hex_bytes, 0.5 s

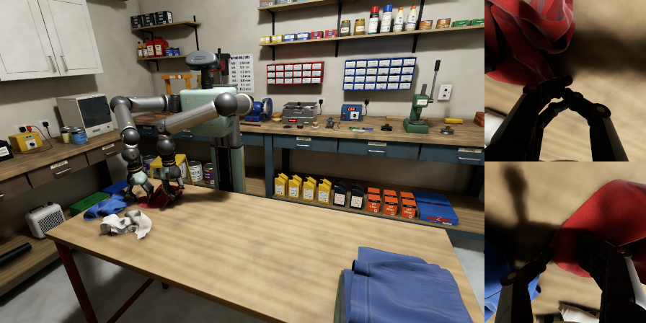R -529 604 1087, 2 100 0, 100 -2 2, 43, tips 0 -31 145, 23 30 147, 0 30 147, -23 30 147. L -348 560 1039, 0 100 1, 100 0 1, 0, tips 0 2 143, 23 2 144, 0 -14 149, -23 1 144. Base. Camera 1463, -2 37 93, 100 5 0

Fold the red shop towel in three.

7F77D4809800800800E138008DC7C68007807E68007807E680077C7E9800800800800800800FFF800800800800800800800800800800800800800800800
